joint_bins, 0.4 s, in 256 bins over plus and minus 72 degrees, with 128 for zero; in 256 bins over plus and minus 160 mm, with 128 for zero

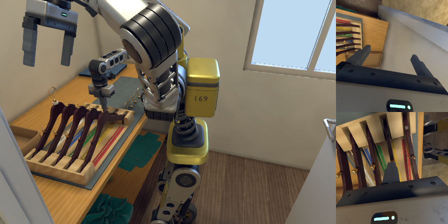R joints 74 44 -83 116 77 -91 -8, 383 -148 536, 1 0 -100, -98 20 -1, 0. L joints 4 142 39 100 129 -110 22, 299 306 957, 19 35 -92, 12 92 37, 110. Torso joints 469. Base. Camera -26 798 1166, 8 -83 -56, -99 -10 0

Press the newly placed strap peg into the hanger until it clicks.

134 131 134 133 136 121 130 56 129 128 128 129 128 128 128 255 128 128 128 128
